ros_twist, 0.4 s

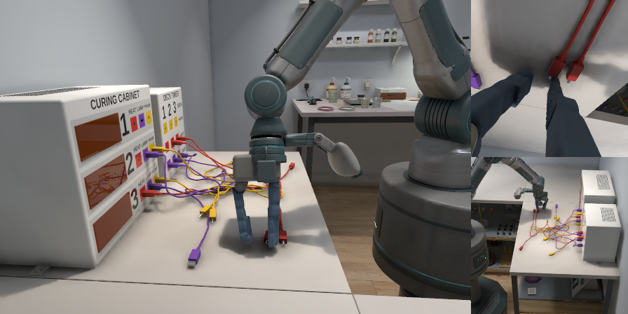R 331 478 21, -16 33 -93, -93 -36 3, 27. Base. Camera 164 904 314, 45 -84 -30, -88 -47 -3

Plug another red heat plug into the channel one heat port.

twist: {linear: {x: 0.025, y: 0.013, z: 0.012}, angular: {x: 0.00, y: 0.00, z: 0.00}}
gripper: {position: 0.027}
cmd_vel: {linear: {x: 0.000, y: 0.000}, angular: {z: 0.000}}
